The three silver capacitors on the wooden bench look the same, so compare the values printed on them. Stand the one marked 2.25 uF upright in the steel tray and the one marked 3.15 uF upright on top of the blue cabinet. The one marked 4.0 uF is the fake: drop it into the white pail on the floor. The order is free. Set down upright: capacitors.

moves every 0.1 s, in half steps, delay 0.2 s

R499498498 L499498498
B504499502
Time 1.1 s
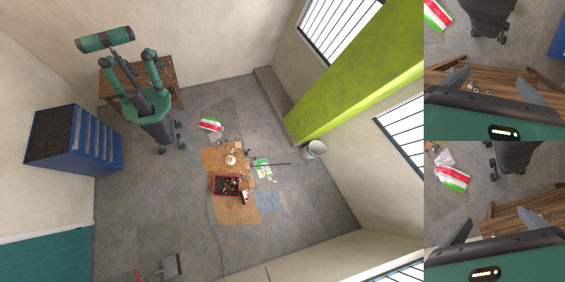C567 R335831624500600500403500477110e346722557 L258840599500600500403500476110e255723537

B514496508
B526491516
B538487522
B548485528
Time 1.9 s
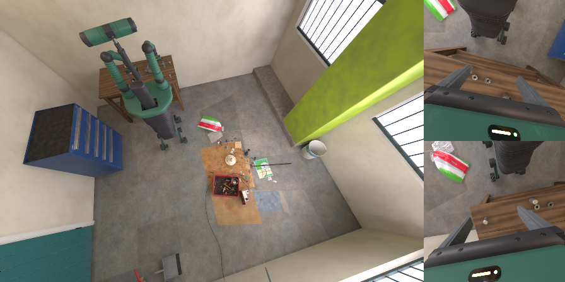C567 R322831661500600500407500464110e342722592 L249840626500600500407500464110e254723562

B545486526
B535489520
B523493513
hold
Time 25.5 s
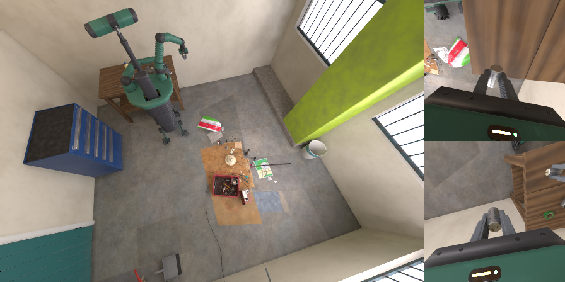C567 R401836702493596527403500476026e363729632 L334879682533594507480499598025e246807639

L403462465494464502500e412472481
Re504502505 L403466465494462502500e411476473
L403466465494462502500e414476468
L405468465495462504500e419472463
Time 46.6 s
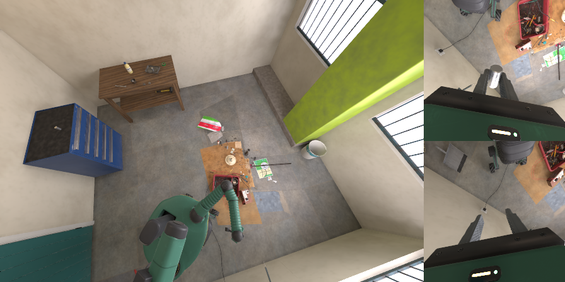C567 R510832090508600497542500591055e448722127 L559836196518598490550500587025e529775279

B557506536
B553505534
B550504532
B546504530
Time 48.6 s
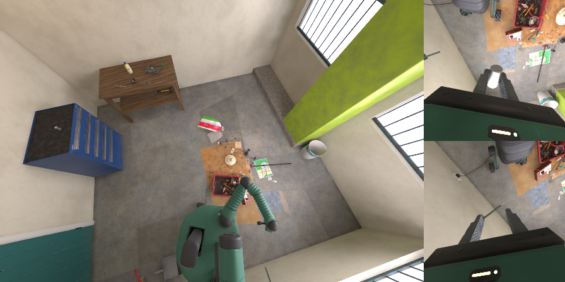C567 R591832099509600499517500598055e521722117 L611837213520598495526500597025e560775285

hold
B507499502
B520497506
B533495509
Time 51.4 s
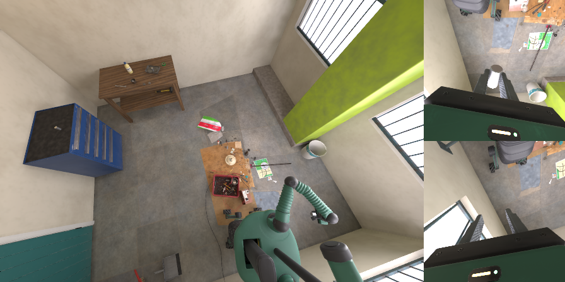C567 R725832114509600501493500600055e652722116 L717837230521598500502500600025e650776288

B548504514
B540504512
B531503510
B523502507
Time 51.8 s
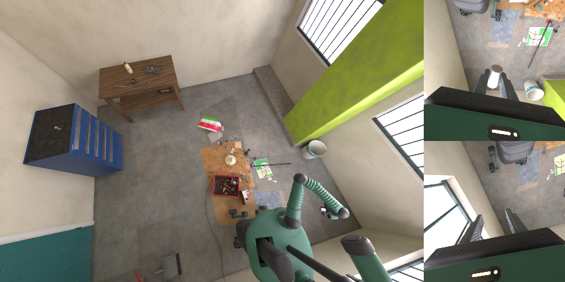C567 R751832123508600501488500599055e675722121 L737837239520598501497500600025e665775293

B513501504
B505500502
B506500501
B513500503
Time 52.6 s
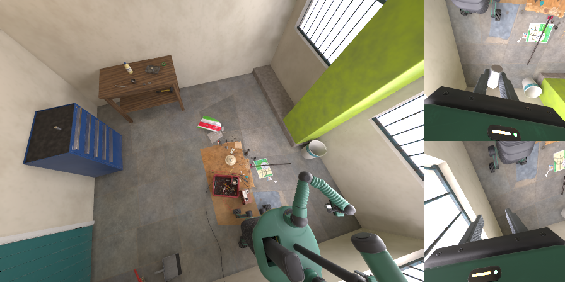C567 R767832129509600501486500599055e693722125 L751836244521598501494500600025e678775296

B551503512
B556503513
B561502513
B565502514
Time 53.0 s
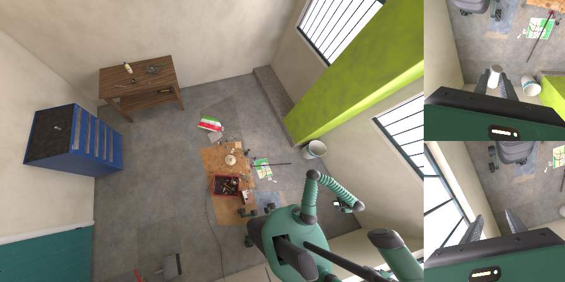C567 R788832136509600502482500598055e715722130 L767836251521598502491500600025e695775301

B567503515
B569503516
B570503516
B570503515
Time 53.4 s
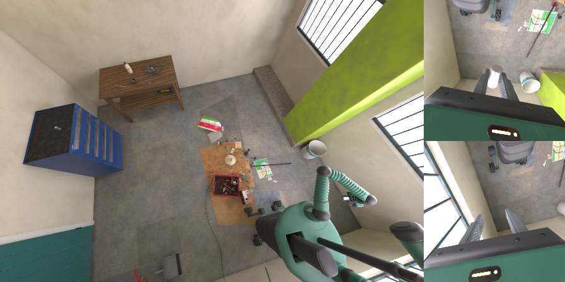C567 R818832148508600502478500598055e746722139 L793837261521598503486500599025e717775308

B568504515
B566503515
B563503514
B559503513
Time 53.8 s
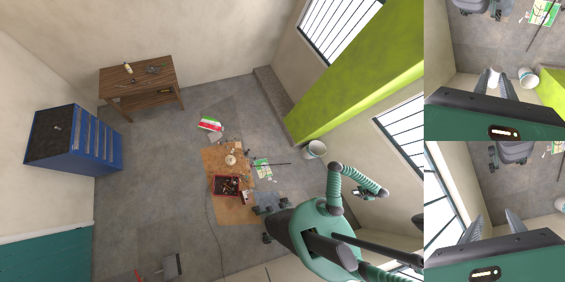C567 R849832162508600502473500596055e777722149 L818837274520598504482500598025e740775317

B554502512
B548502511
B541502510
B534501508
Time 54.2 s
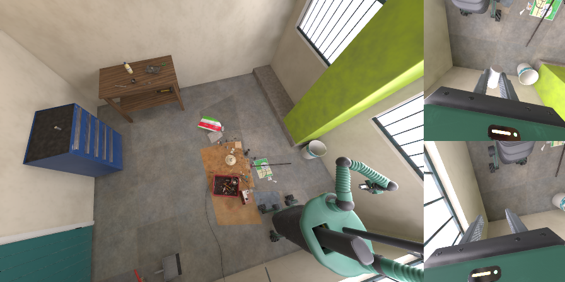C567 R873832175508600502470500595055e802722158 L838837285520598504478500598025e759775325

B527500506
B519501504
B511501502
B505500501
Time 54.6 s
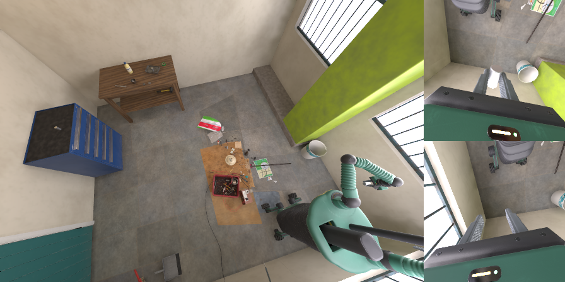C567 R885832181508600503468500595055e814722164 L848837291520598505476500597025e768775329

B506501501
B513504501
B522506502
B531508502
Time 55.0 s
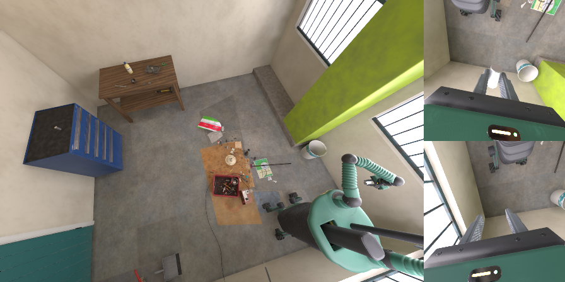C567 R888831183509600503468500595055e818722166 L851836293521598505476500597025e771775331

B539510503
B545512504
B551514504
B556515504
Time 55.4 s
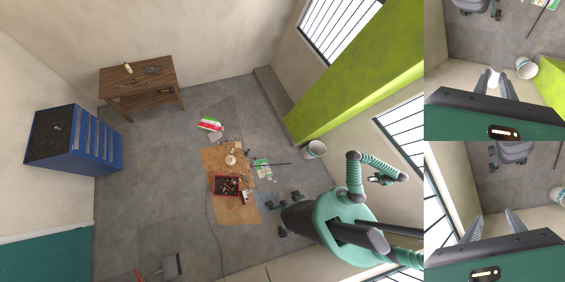C567 R903832194508600503467500594055e832722176 L864837303520598505475500597025e784775341

B560516505
B564517505
B566517505
B567518505
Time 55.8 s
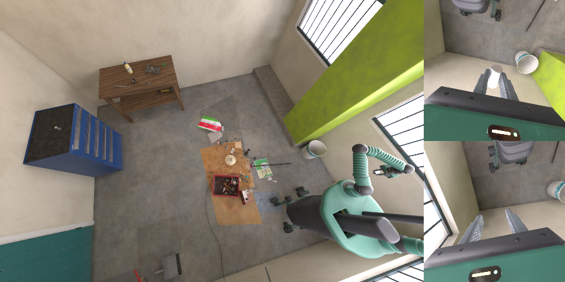C567 R928832213508600503465500594055e855722192 L888837322520598506473500596025e805775356

B567518505
B565517505
B563517505
B560516505
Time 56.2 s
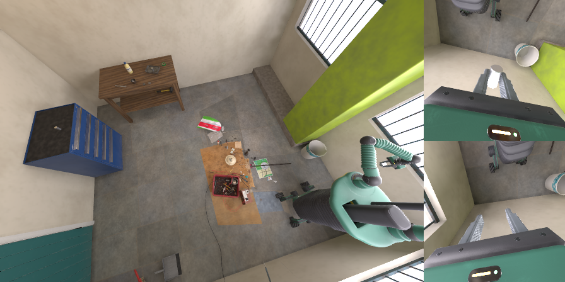C567 R953832233508600503464500593055e880722210 L911837341520598506472500596025e827775374

B555515505
B549513504
B544511503
B537509503
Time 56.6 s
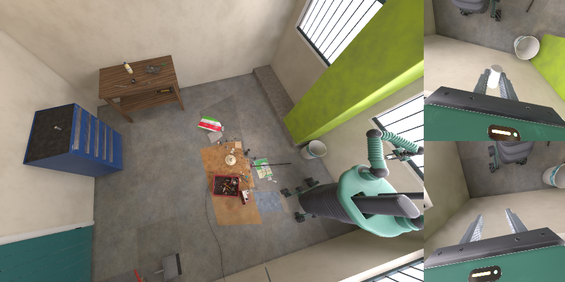C567 R971832247508600503463500593055e901722226 L928837355520598506471500596025e846775389

B529508502
B521506502
B513504501
hold
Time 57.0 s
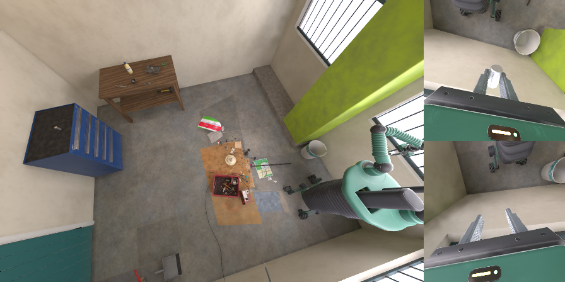C567 R983832256508600503462500592055e913722234 L938837364520598506470500595025e856775397

hold
hold
hold
hold
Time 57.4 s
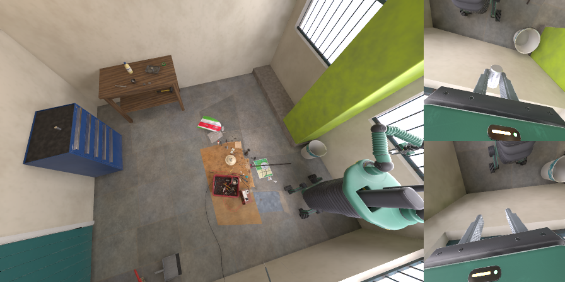C567 R983832257508600503462500592055e914722235 L939836364520598506470500595025e857775398

hold
hold
hold
hold
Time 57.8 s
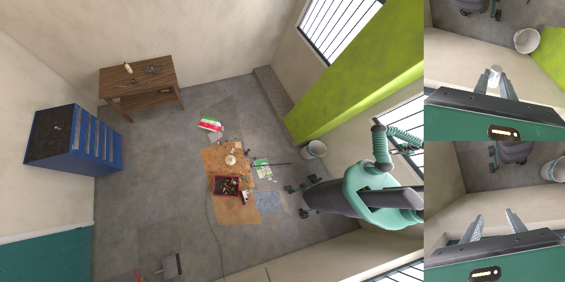C567 R983832257508600503462500592055e914722235 L939837364520598506470500595025e857775398

hold
hold
R499500498 L499500498
R498506499e502510499 L499506498e502510499
R498516499e500520500 L497514497e500520500
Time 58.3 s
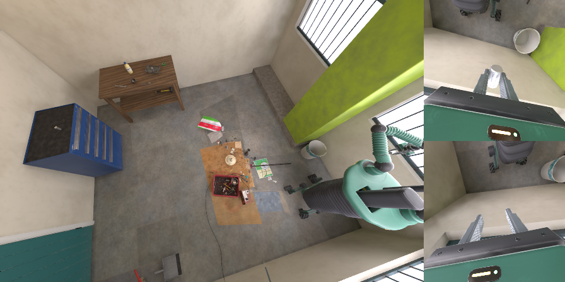C567 R983832257508600503462500592055e914722235 L939837364520598506470500595025e857775398

R499526496e500530500 L497524497e500530500
R499534496e500538500 L499532498e500536500
R499542498e502544501 L499542498e502542499
R499548498e506546500 L499548498e501546502
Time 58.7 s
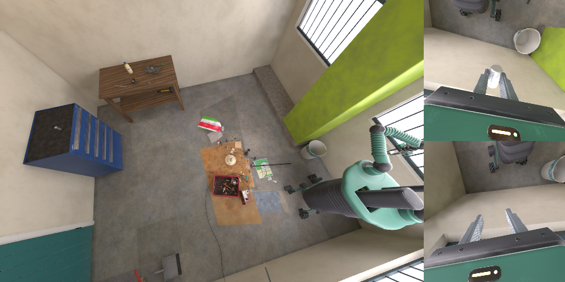C567 R983838257508600503462500592055e914728235 L939843364520598506470500595025e857781398

R499550498e506544500 L499550498e501546502
R499548496e504544501 L499546498e501546502
R498542499e502544501 L499540496e500544500
R498538499e500542500 L497538497e500542500
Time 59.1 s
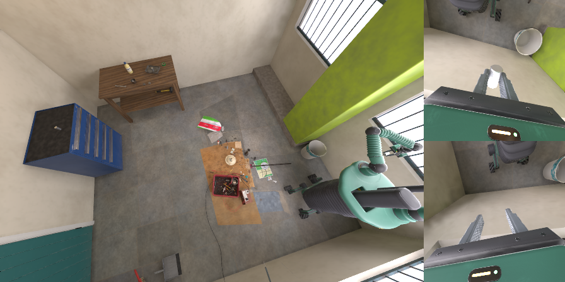C567 R983849257508600503462500592055e915738235 L939854364520598506470500595025e857791398

R499538498e502542499 L498538499e500542500
R499538496e502542499 L499538498e500542500
R499540498e502542499 L499540498e502542499
R499538498e500542500 L499538498e502542499
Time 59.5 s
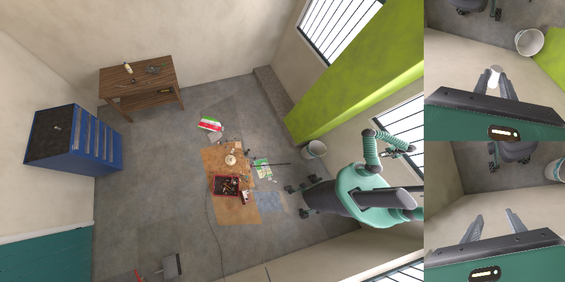C567 R983857257508600503462500592055e915747235 L939861364520598506470500595025e857800398

R498540499e502542501 L499538498e500542500
R498538499e500542500 L499536498e500542500
R499540498e502542499 L498540499e500542500
R499538496e500542500 L497538497e500542500
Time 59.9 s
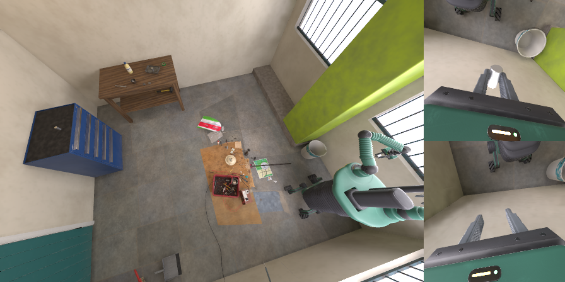C567 R983866257508600503462500592055e915756235 L939871364520598506470500595025e857809398

R499536496e500542500 L499536496e502540499
R498538499e500542500 L499536498e502542499
R499540498e502542501 L499538498e502542499
R499540498e502542501 L499538498e500542500
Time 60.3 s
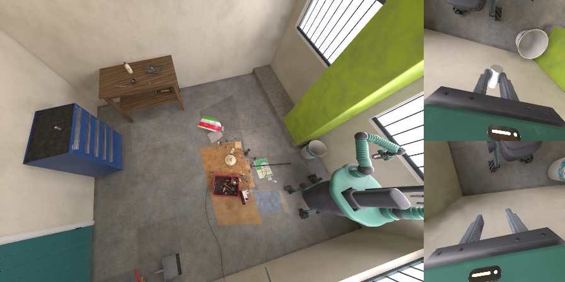C567 R983874257508600503462500592055e915765235 L939879364520598506470500595025e857818398

R499540498e502542499 L499540498e500542500
R498538499e500542500 L499538498e500542500
R498540499e502542499 L498538499e500542500
R499540498e502542499 L498538499e500542500
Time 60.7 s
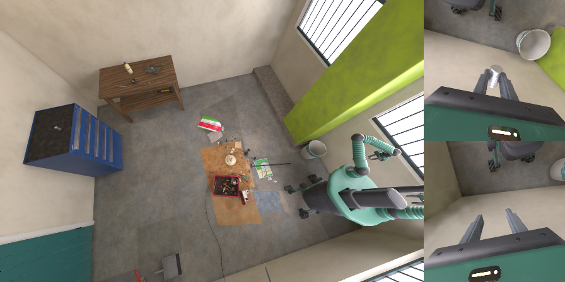C567 R983883257508600503462500592055e915773235 L939888364520598506470500595025e857827398

R499540498e502542499 L499538498e502542499
R499536498e498542501 L499536498e502542499
R499530498e496542501 L499530498e502540499
R499522498e494536500 L498520499e500532500
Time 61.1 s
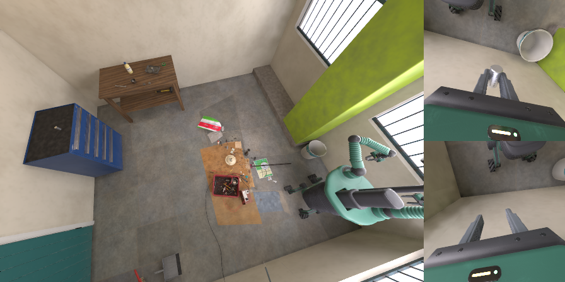C567 R983893257508600503462500592055e915782235 L939898364520598506470500595025e857836398

R498512499e498522499 L498512499e502520499
hold
R499500498
L499498498
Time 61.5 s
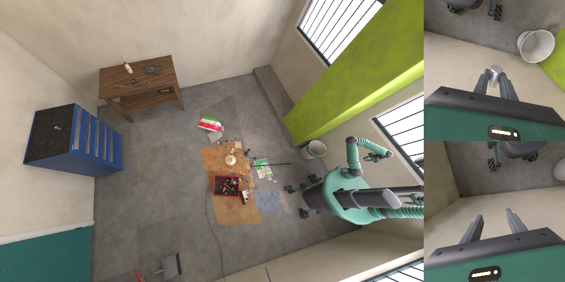C567 R983897257508600503462500592055e914787235 L939902364520598506470500595025e857840398

hold
hold
L492510517500496500500
L486526537500492500500
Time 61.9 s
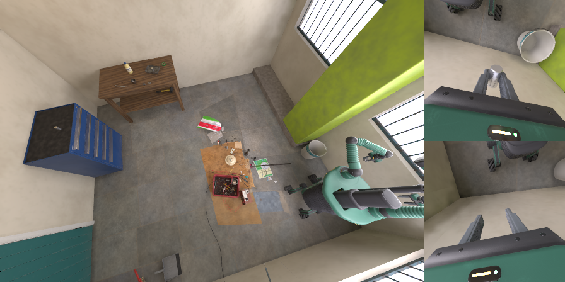C567 R983897257508600503462500592055e914787235 L939902364520598506470500595025e857840398

L481542557501486498500
L477552571501484498500e451536503
L472556579502482499500e451542503
L473558580502482499500e452540501
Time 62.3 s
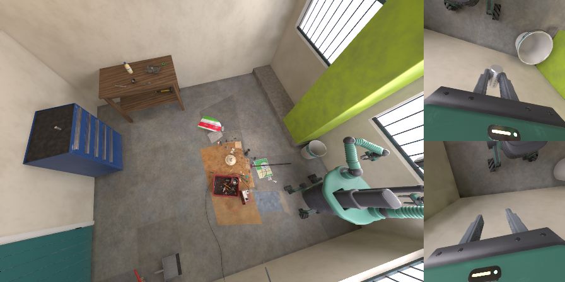C567 R983897257508600503462500592055e914787235 L936909374520598508463500593025e849846398

L473558580504482499500e456536498
L471558581503482497500
L473556580503480497500
L473556580504480499500e472534496
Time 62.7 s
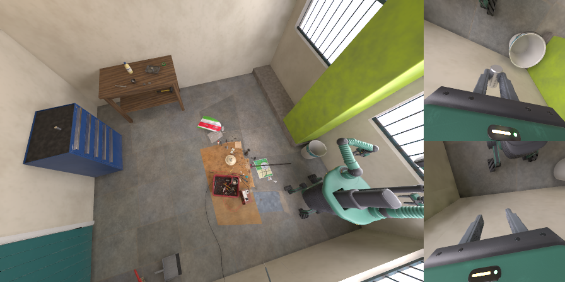C567 R983897257508600503462500592055e914787235 L930922391519598510452500587025e839854398

L473558580502482499500
L471558581502482499500
L471558581504482499500e482534497
L473558580503482497500e486536496
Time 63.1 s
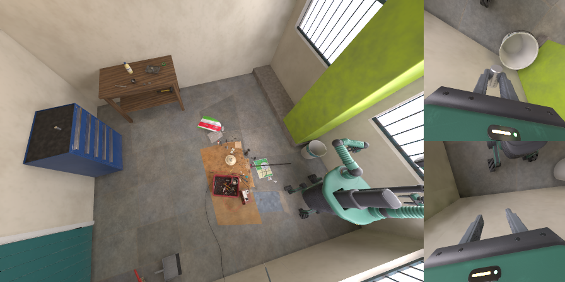C567 R983897257508600503462500592055e914787235 L925935408518597513440500580025e834861397

L475560580503482497500e495536497
L474562576504482499500e499538498
L477566571504484499500e506544498
L477574567502484499500
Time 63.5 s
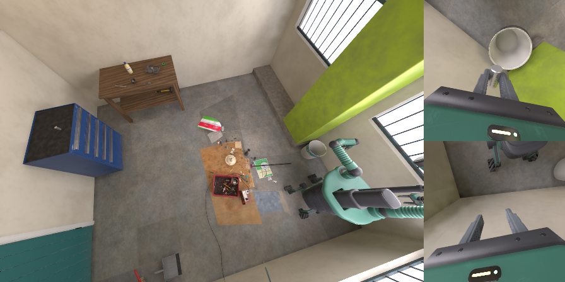C567 R983897257508600503462500592055e914787235 L918951428517597517429500570025e832869396

L481580559502486499500
L484584552504488499500e518550497
L487588543503490497500e519556495
L488592532503492497500e523556493
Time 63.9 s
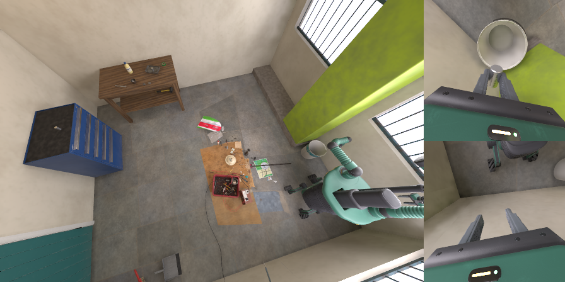C567 R983897257508600503462500592055e914787235 L914966439516597519423500564025e836878396

L493596521e529556492
L497598511502498499500e532558489
L499600504e538558487
L502600501e541558484
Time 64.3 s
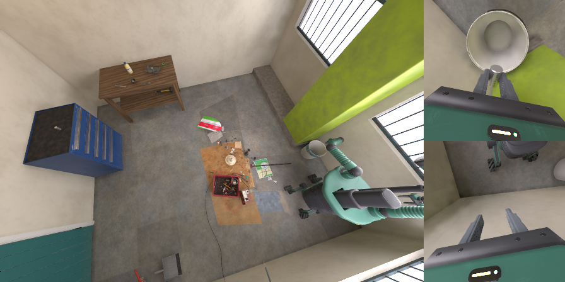C567 R983897257508600503462500592055e914787235 L912987445516597520420501560025e841890394

L502596499e545556481
L500590500e546552479
L500570500e543542482
L502548499502500499540
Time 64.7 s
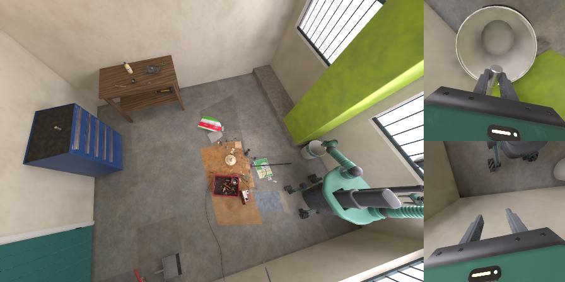C567 R983897257508600503462500592055e914787235 L912999446515597520420501560025e851902391

L502520499502500499540
L501504498502500499539
L500496500
hold
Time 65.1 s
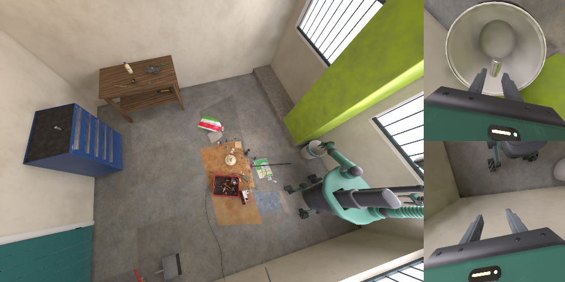C567 R983897257508600503462500592055e914787235 L912999446515597520420500560052e855906389

hold
L499492498
L499474496
L497452490
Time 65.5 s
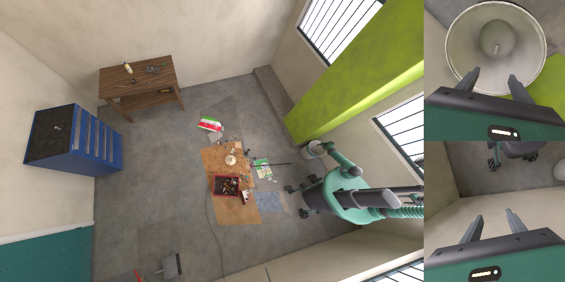C567 R983897257508600503462500592055e914787235 L912999446516597521420500560070e855906389

L494430485e450466514
L491416484e445460511
L493408483e449456512
L493406481e453450511
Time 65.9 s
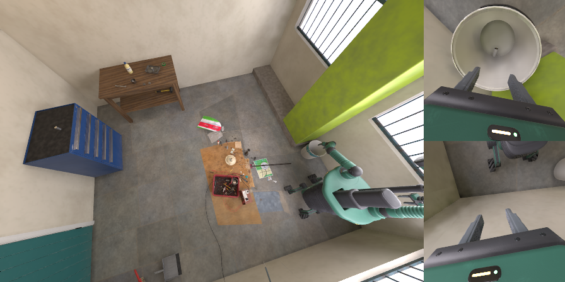C567 R983897257508600503462500592055e914787235 L911999444516596521420500560070e845899391

L493410481e459452510
L493416483e467456507
L494432487e476466505
L497450490
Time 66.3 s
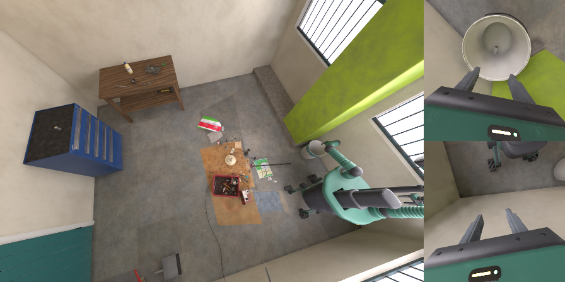C567 R983897257508600503462500592055e914787235 L910987440516596521420500560070e835889393

L498474494
L499490498
hold
hold
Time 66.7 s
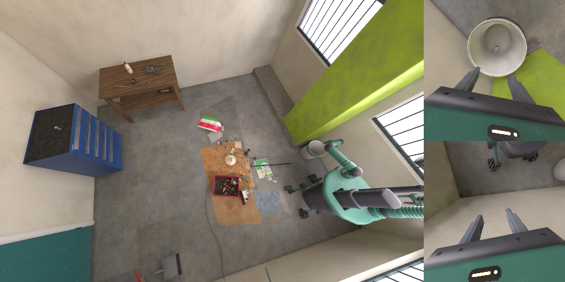C567 R983897257508600503462500592055e914787235 L909981439516597521420500560070e833885393

hold
hold
L501496498
L503496495
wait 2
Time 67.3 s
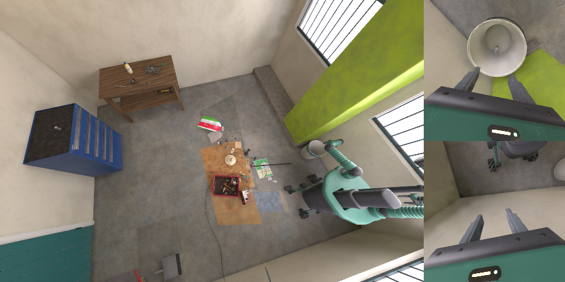C567 R983897257508600503462500592055e914787235 L910981439516597521420500560070e833885394

hold
hold
hold
hold
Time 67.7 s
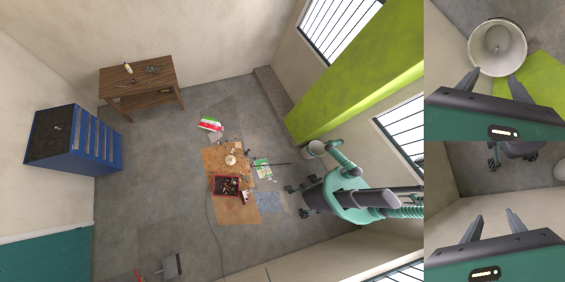C567 R983897257508600503462500592055e914787235 L910981439516597521420500560070e833885394

hold
hold
hold
hold
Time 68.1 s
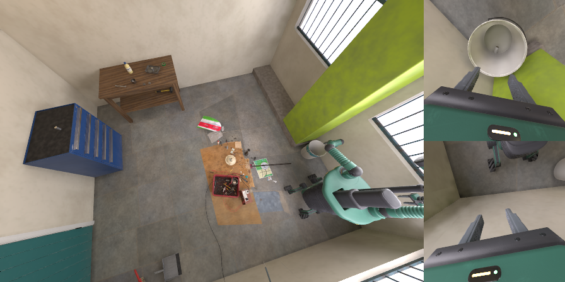C567 R983897257508600503462500592055e914787235 L910981439516597521420500560070e833885394

hold
